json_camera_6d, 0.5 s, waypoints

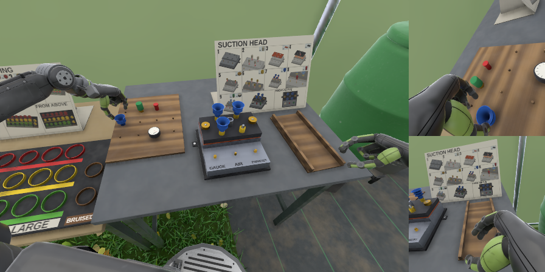R 421 59 488, -71 39 58, 10 -76 64, 37, tips 15 21 124, 23 73 125, 7 73 125, -10 40 66, -21 39 59. L -335 -97 654, 1 65 76, -48 67 -57, 32, tips 15 -14 124, 15 -79 125, 7 -43 74, -10 -40 66, -22 -39 60. Base. Head 10 49. Camera 512, 0 -66 -75
{"right": {"position": [0.421, 0.059, 0.488], "rotation": [-0.696, -0.511, -0.504, 0.099, -0.764, 0.637], "gripper": 0.037, "thumb": [0.015, 0.021, 0.124], "index": [0.023, 0.073, 0.125], "middle": [0.007, 0.073, 0.125], "ring": [-0.010, 0.040, 0.066], "little": [-0.021, 0.039, 0.059]}, "left": {"position": [-0.335, -0.097, 0.654], "rotation": [0.877, 0.358, -0.321, -0.481, 0.667, -0.570], "gripper": 0.032, "thumb": [0.015, -0.014, 0.124], "index": [0.015, -0.079, 0.125], "middle": [0.007, -0.043, 0.074], "ring": [-0.010, -0.040, 0.066], "little": [-0.022, -0.039, 0.060]}, "base": [0.000, 0.000, 0.000], "head": [0.180, 0.853]}

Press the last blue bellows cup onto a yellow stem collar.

{"right": {"position": [0.421, 0.059, 0.488], "rotation": [-0.695, -0.511, -0.505, 0.099, -0.764, 0.638], "gripper": 0.037, "thumb": [0.015, 0.021, 0.124], "index": [0.023, 0.073, 0.125], "middle": [0.007, 0.073, 0.125], "ring": [-0.010, 0.041, 0.065], "little": [-0.022, 0.039, 0.059]}, "left": {"position": [-0.341, -0.097, 0.658], "rotation": [0.878, 0.359, -0.317, -0.479, 0.669, -0.568], "gripper": 0.032, "thumb": [0.015, -0.014, 0.124], "index": [0.015, -0.079, 0.125], "middle": [0.007, -0.044, 0.073], "ring": [-0.010, -0.040, 0.066], "little": [-0.022, -0.040, 0.059]}, "base": [0.000, 0.000, -0.001], "head": [0.173, 0.853]}
